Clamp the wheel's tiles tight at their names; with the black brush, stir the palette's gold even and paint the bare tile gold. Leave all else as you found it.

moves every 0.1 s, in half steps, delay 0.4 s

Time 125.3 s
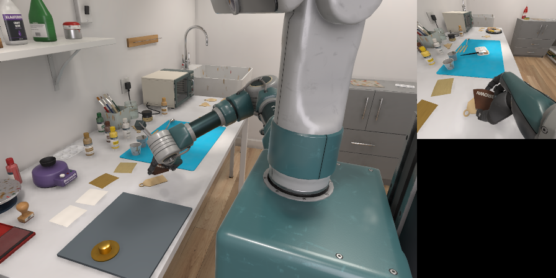C525 R456626456448583521540501592033t515515625i515580625m506545563r490542556l478542551e547561440

R470498580502442501500
R471494571500454503500
R479492552502468504500
R489492524
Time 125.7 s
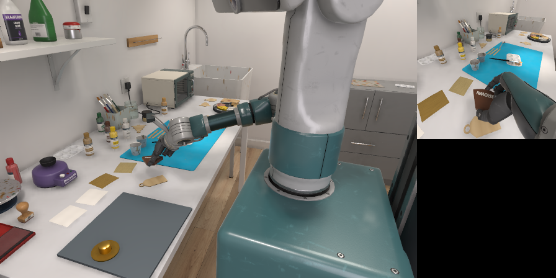C525 R449627473445583493489501599033t515515625i515580625m506545563r490542556l478542551e558565439

Rt502510499i500490499r500501500
hold
hold
B500499500
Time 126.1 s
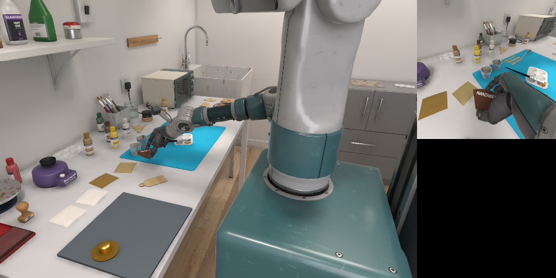C525 R444626483447582480466501594033t515515625i515580625m506545563r490542556l478542551e554564440

B500497500
B501494499
B501491499
B502487499
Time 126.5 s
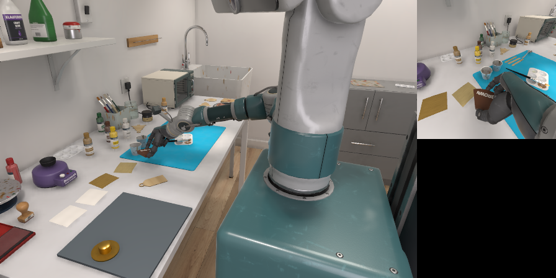C525 R444626483446582480466500594033t517515625i514579625m506545563r490543556l478542551e554564440

B502484499
R501498498 B502482498
Rt499511498 B502479498
B503476498
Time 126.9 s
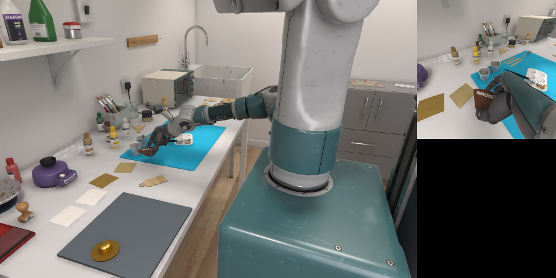C525 R446626487446582481466500594033t517515625i514579625m506545563r490543556l478542551e555564443

B504474498
B504471497
B504469497
B504466497
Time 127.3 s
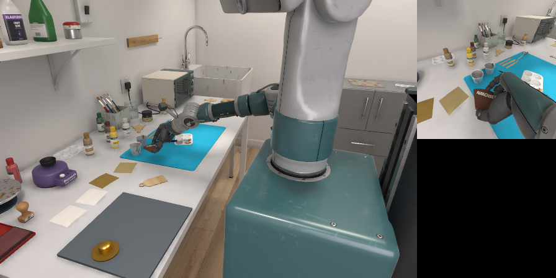C525 R449626495446582481467500594033t516515624i514580625m506545563r490543556l478542551e557564449

B504464497
B504461497
B505459497
B505457496
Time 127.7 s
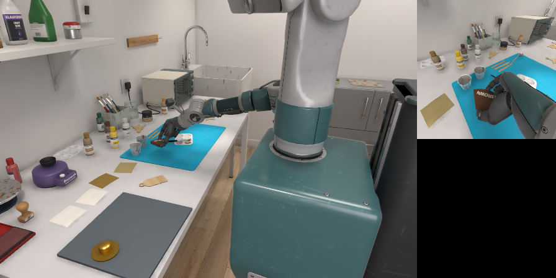C525 R454626510446582481468500595033t515515624i514580625m506545563r490543556l478542551e563564464

B505456496
B505454496
B506452496
B506451495
